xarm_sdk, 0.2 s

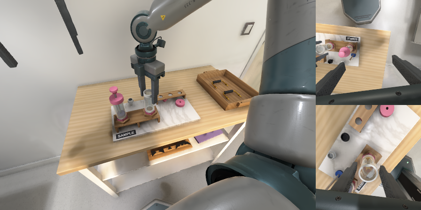R 488 -217 1045, 0 0 -100, -97 -24 0, 61. L 521 32 1268, 0 0 -100, -1 100 0, 128. Base. Camera 125 -43 1392, 61 -37 -70, -52 -86 0
right.set_servo_cartesian([487.8, -217.0, 1045.1, -179.9, 0.1, -75.9])
right.set_gripper_position(402)
left.set_servo_cartesian([521.0, 31.9, 1268.5, 179.9, -0.1, -179.6])
left.set_gripper_position(850)
base.move(0.0, 0.0, 0.0)

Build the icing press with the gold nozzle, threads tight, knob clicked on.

right.set_servo_cartesian([487.9, -217.0, 1054.2, -179.7, 0.0, -76.4])
left.set_servo_cartesian([539.8, 18.9, 1239.3, 179.9, -0.2, -174.3])
